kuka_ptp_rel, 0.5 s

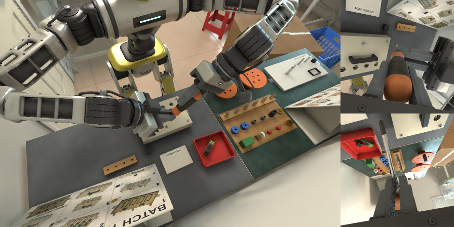R joints 88 59 -83 115 -60 53 -37, 409 -83 1005, 7 76 -64, -100 9 0, 9. L joints 105 31 -90 98 125 -61 58, 414 -35 1054, -8 -64 -76, -6 -76 65, 29. Torso joints 359. Base. Camera 607 -212 1451, -40 26 -88, 48 88 5

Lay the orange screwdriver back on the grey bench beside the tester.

R: PTP_REL {A1 -0.09, A2 0.04, A3 -0.03, A4 0.04, A5 -0.05, A6 -0.06, A7 -0.05}
R: GRIP(0.4)
L: PTP_REL {A1 -0.07, A2 -0.02, A3 0.02, A4 -0.09, A5 0.04, A6 -0.15, A7 -0.19}
L: GRIP(49.8)
